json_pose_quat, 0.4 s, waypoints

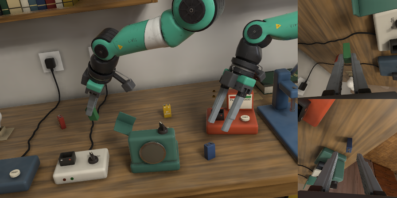R 6 4 96, -18 48 -86, -92 -38 -2, 44. L 127 346 133, 38 37 -85, -90 35 -26, 16. Base. Camera -668 203 522, 90 -3 -44, -9 -99 -12
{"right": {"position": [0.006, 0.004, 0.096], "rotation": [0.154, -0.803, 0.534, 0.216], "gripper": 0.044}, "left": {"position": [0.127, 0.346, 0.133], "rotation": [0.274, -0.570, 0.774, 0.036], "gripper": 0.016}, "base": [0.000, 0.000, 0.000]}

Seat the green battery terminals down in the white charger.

{"right": {"position": [0.001, 0.006, 0.093], "rotation": [0.150, -0.801, 0.536, 0.221]}, "left": {"position": [0.028, 0.405, 0.134], "rotation": [0.204, -0.658, 0.703, 0.178], "gripper": 0.000}}
